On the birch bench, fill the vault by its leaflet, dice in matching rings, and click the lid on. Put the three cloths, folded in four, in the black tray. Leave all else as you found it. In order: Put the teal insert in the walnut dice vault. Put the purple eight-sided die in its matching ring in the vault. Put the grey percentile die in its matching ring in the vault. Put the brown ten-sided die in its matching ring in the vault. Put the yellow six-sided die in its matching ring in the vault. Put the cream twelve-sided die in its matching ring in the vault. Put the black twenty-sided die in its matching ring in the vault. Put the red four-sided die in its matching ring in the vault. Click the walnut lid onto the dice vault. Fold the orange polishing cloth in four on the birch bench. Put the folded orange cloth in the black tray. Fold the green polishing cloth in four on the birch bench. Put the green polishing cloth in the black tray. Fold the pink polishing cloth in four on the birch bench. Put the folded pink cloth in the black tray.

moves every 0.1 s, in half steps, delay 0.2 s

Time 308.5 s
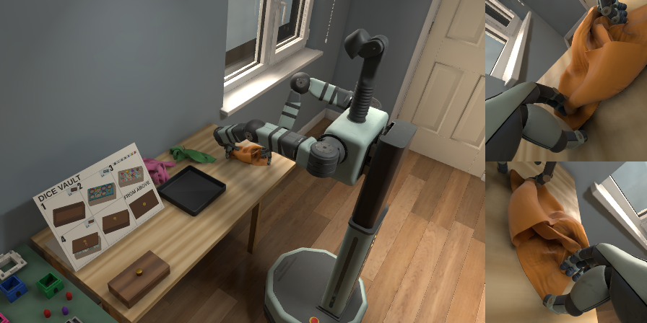C538 R551795633500600500466500594041t513513604i518566605m503566605r490567602e577687627 L507795638500600501465501406034t513484605i520437605m505437605r491466556e530710566

L503504498
hold
hold
hold
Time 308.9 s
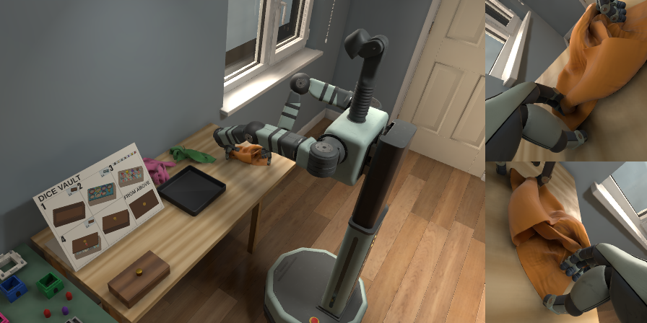C538 R551795633500600500466500594041t513513604i518566605m503566605r490567602e577687627 L507796638500600501465501406034t513484605i520437605m505437605r491466556e530712566

Rm500500501
R502502499
Lm501500500
R502504499
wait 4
Rt500503500i500497500m500496500r500496500 Lm499500500
R503502498t500505500i500495500m500495500r500495500
Rm500495500r500495500
Rt500504500i500496500m500495500r500495500
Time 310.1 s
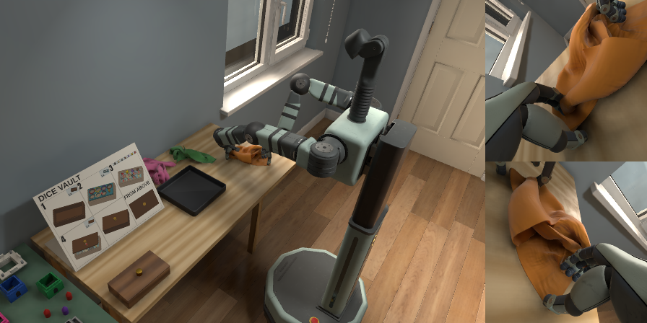C538 R551795633499600500466500594040t513513604i518566605m503566605r490566602e577687626 L507796638500600501465501406034t513484605i520437605m506438605r491466556e530712566

Rt500504500i500496500m500495500r500495500
Rt500504500i500496500m500496500r500495500
Rt500504500i500496500m500496500r500495500
Rt500504500i500496500m500496500r500495500
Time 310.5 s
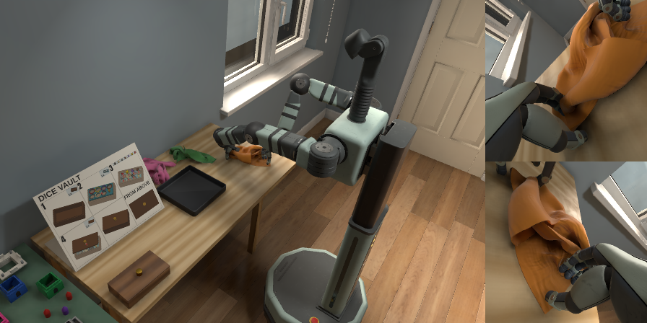C538 R551795633499600500466500594029t513518604i518560605m503560605r490559602e577687626 L507796638500600501465501406034t513484605i520437605m505438605r491466556e530712566

R502502499t500504500i500496500m500496500r500495500 Li500501500
Rt500504500i500496500m500496500r500494500
Rt500504500i500496500m500496501r500494500
R503504498t500504500i500496500m500496501r500494500 Lm501500501
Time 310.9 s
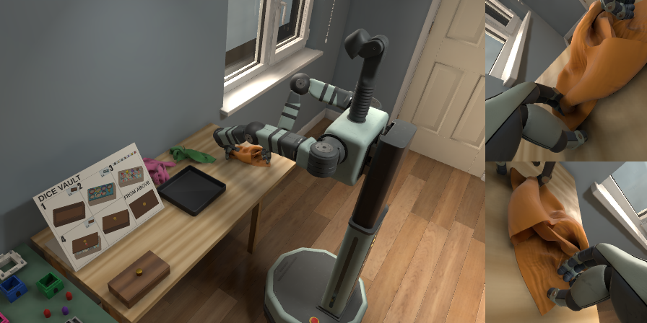C538 R551795633499600500466500594019t513523604i517555605m504555605r490553602e577687626 L507796638500600501465501406033t513484605i520438605m505438605r491466556e530712566

Rt500505500i500495500m500496500r500494500
R503504498t500505500i500495500m500495500r500494500 Li500499500
Rt500505500i500495500m500496500r500494500
Rt500505500i500495500m500496500r500494499 Lm500499500
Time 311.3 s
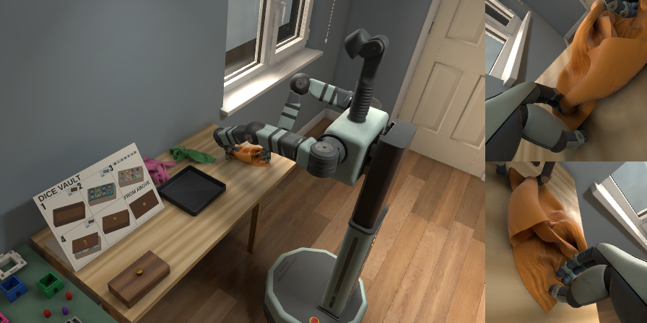C538 R551795634499600500466500594010t513527605i517551605m504550605r490546603e577687626 L507796638500600501465501406033t513484605i520438605m506438606r491466556e530712566

Rt500506500i500495500m500496500
Rt500506500i500494500m500496501
Rt500507499i500493499m500495500
R503504498t500509499i500493498m500495500
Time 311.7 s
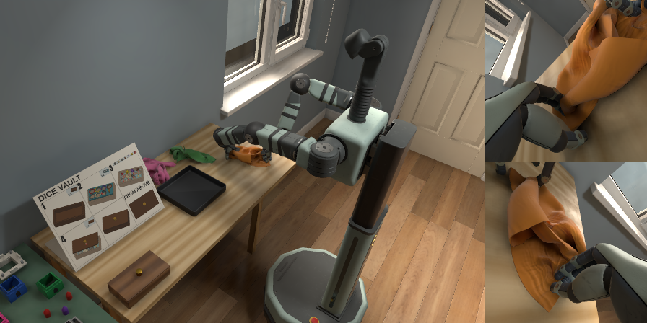C538 R551795634499600500466500594002t513531605i517546606m504545605r490538602e577687627 L507796638500600501465501406034t513484605i520437605m506438605r491466556e530712566

Rt501509497i500495498m500498499
Rt502521492i499490496m500495497 Lm499499500
R503504498t504532486i498486493m501490495
Rt505535484i498485492m501489495
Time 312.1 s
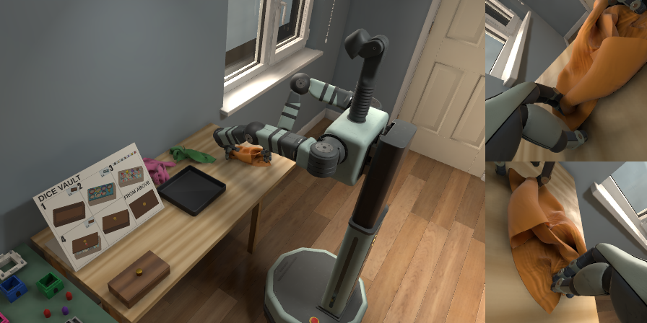C538 R551795634499600500466500594000t512533606i518539605m503542606r490538602e577687627 L507796638500600501465501406034t513484605i520437605m506438605r491466556e530712566

hold
Rt506532484
hold
hold
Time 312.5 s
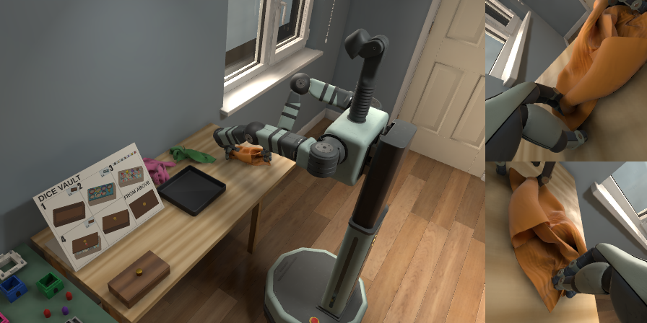C538 R551795633500600500466500594000t511538605i518538604m503542606r490538602e577687627 L507796638500600501465501406034t513484605i520437605m505437605r491466556e530712566

Lm501500500
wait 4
R502502499
hold
hold
R503504498
hold
hold
Lm499500500
hold
hold
R502494499
R502488499e506498515
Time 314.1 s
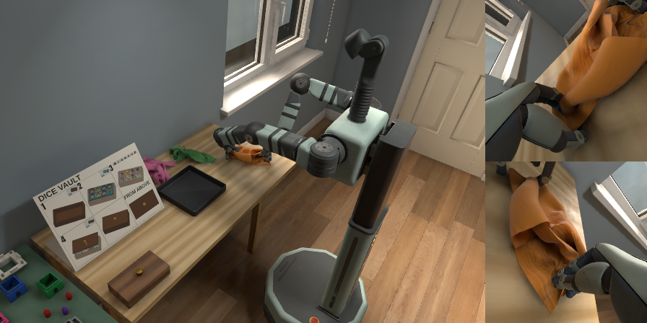C538 R551795633500600500466500594000t511539605i518539604m503543606r490538602e577687627 L507796638500600501465501406034t513484605i520437605m505438605r491466556e530712566

R503482500e508498521
R503482500e507496517 Li500501500m501500501
R501486502e504496509
Re501500502
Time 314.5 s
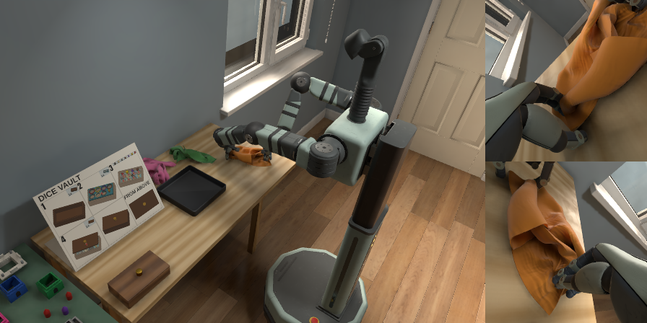C538 R551793633500600499466501594000t510539604i518539604m503543606r490538602e578686629 L507796638500600501465501406034t513484605i520437605m505438605r491466556e530712566

R502498499
hold
hold
hold
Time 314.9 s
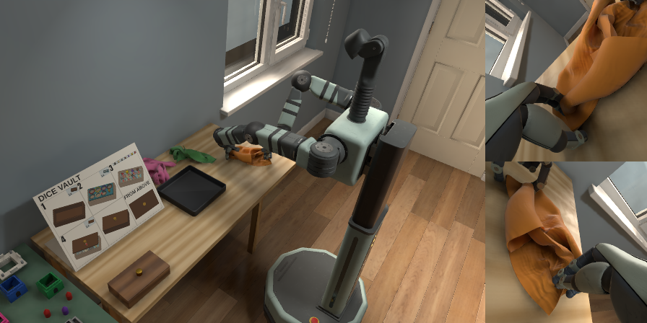C538 R551792633500600500466500594000t510539604i518539604m503543606r490538602e578686630 L507796638500600501465501406033t513484605i520438605m506438606r491466556e530712566

R504498495501498502500t505525488i498488494m501492495r500503501
R505496489503496500500t503505497i500503500m500504498r499510502 Lm500499500
R507494483503494500500t502483500i501519501m499517499r498522501
R508494480503494500500t502474501i499523501m499517500r500521500
R509494479504492502500t502473500i500517500m500514499 Lm500499500
R511496480504492502500t500484500i499511500m500510500r501509499
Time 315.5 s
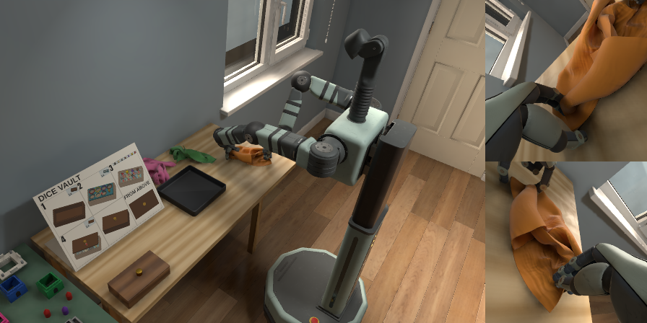C538 R552791631499600501464499593000t512538604i519545605m503549605r489548603e578685628 L507796638500600501465501406033t513484605i520438605m505438605r491466556e530712566

R509496484504494502500t500494500m500505500
R506496488503496500500t499499500
hold
hold
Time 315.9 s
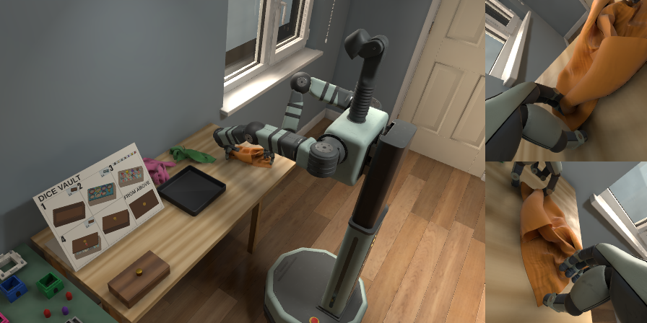C538 R554790628498600503459496591039t513513605i518564606m503565605r489564602e577685624 L507796638500600501465501406033t513484605i520438605m505437605r491466556e530712566

R502500499
hold
hold
Lm499500500
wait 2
Li500499500
Lm501500500
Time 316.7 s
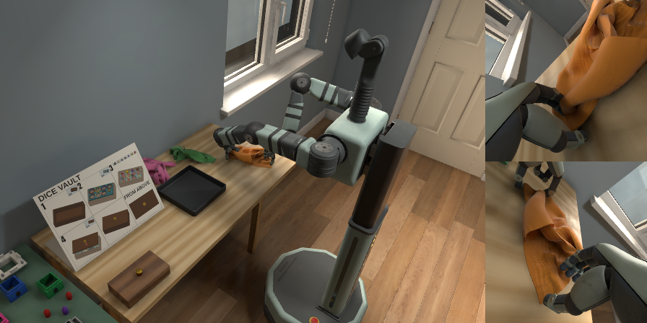C538 R554790627498600504458496591039t512513605i518565606m503565605r489565602e576685623 L507796638500600501465501406034t513484605i520438605m505438605r491466556e530712566

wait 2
R502504499501504502500
R499508498503510500500
R496508498503512500500
R496510498503510500500
R498516501503506500500
R500518500501504502500
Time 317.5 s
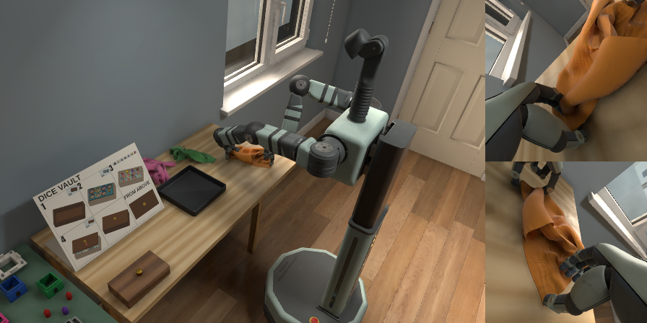C538 R553792627498600505463494593039t512513605i518565606m503565605r489565602e575687621 L507796638500600501465501406034t513484605i520438605m505438605r491466556e530712566

R500512500
R502504499
Li501500500m500500501
hold
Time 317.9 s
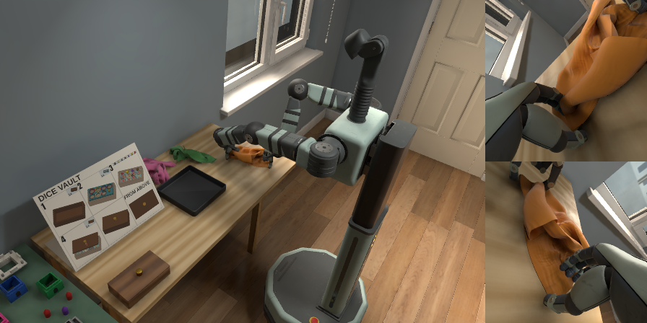C538 R552795627498600506467493594039t512513605i518565606m503565605r489565602e574691620 L507796638500600501465501406034t513484605i520437605m505438605r491466556e530712566

hold
R503502500
R503504500 Li499500500
R502506499
R502506499
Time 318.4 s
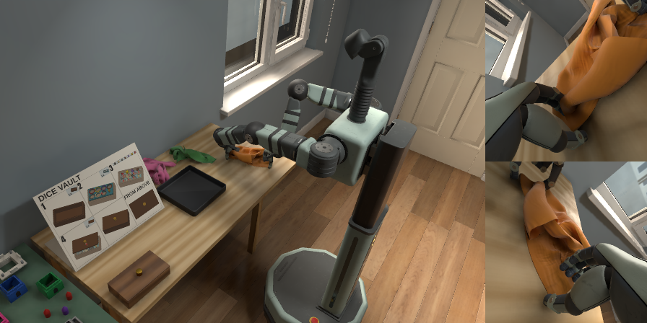C538 R553795627497600506466493594039t512513605i518565606m503565605r489565602e574691620 L507796638500600501465501406033t513484605i521438605m505438606r491466556e530712566

Rt501500500
Lm499499500
hold
Lm500499499
R503504500
